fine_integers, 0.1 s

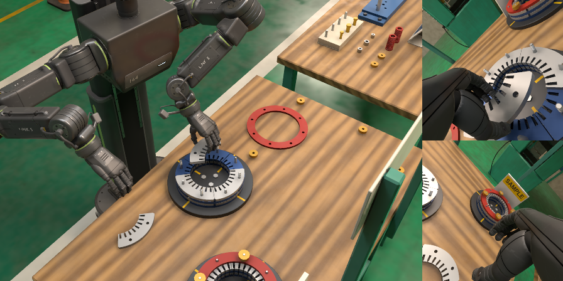R 454 -359 238, 0 0 -100, 95 30 0, 54, tips 13 6 105, 18 72 106, 4 72 105, -11 73 102, -23 75 91. L 422 -39 113, 1 0 -100, -99 -16 -1, 41, tips 13 -13 105, 17 -66 105, 3 -66 105, -10 -68 102, -23 -61 92. Base. Camera 1167 -692 1172, -51 47 -72, 69 73 -1
45436,-35918,23754,-18621,-25299,-7,5360,1276,598,10479,1775,7222,10557,365,7214,10511,-1050,7273,10225,-2281,7467,9144,42247,-3935,11276,-23881,20322,-65,4055,1322,-1281,10455,1724,-6580,10530,286,-6612,10545,-1032,-6822,10175,-2324,-6101,9185,0,0,0

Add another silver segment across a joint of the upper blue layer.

45414,-35935,23752,-18621,-25302,-11,5332,1279,592,10481,1774,7260,10554,364,7219,10507,-1047,7289,10225,-2339,7386,9215,39668,-7633,10220,-23584,20790,-36,2562,1251,-3980,9756,1673,-4978,10234,320,-5658,10321,-1036,-6573,10148,-2312,-6150,9180,-15,-26,-3
